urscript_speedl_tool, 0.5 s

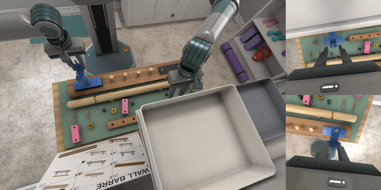R -242 584 317, 0 100 0, -97 0 -26, 32. L 221 572 186, 7 97 -24, -97 0 -26, 46. Base. Camera 772, 11 95 30, 99 -11 0

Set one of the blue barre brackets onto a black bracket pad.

speedl(in_tool([0.000, 0.000, 0.000, 0.00, 0.00, 0.00]), a=5) # right
rq_move(255) # right
speedl(in_tool([0.004, 0.000, 0.002, 0.00, 0.00, 0.00]), a=5) # left
rq_move(164) # left
set_base([0.000, 0.000, 0.000])
